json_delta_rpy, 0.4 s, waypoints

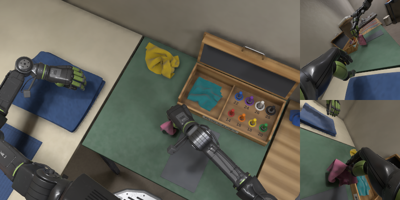R 485 2 978, 15 23 -96, 50 82 27, 0, tips 14 40 124, 22 50 126, 2 49 126, -12 47 122, -28 49 109. L 432 396 993, 16 -44 -89, -31 83 -46, 27, tips 15 -26 124, 21 -68 125, 4 -68 125, -12 -68 122, -28 -69 109. Base. Camera 84 -174 2371, 29 19 -94, 45 -89 -4

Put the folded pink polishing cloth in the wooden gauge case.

{"right": {"position": {"x": 28.3, "y": -37.9, "z": 4.8}, "rotation": {"roll": 2.6, "pitch": -1.8, "yaw": -27.3}, "thumb": {"thumb_x": 6.1, "thumb_y": 35.1, "thumb_z": -19.7}, "index": {"index_x": -3.9, "index_y": -21.4, "index_z": -11.0}, "middle": {"middle_x": 3.0, "middle_y": -11.2, "middle_z": -6.7}, "ring": {"ring_x": 0.0, "ring_y": 0.5, "ring_z": 0.0}, "little": {"little_x": 0.1, "little_y": 0.2, "little_z": 0.0}}, "left": {"position": {"x": 0.1, "y": 0.1, "z": -0.1}, "thumb": {"thumb_x": 0.0, "thumb_y": -0.1, "thumb_z": 0.0}, "index": {"index_x": 0.2, "index_y": -0.1, "index_z": 0.1}, "middle": {"middle_x": 0.0, "middle_y": 0.1, "middle_z": 0.0}, "ring": {"ring_x": 0.0, "ring_y": -0.1, "ring_z": 0.0}, "little": {"little_x": 0.1, "little_y": -0.1, "little_z": 0.0}}}
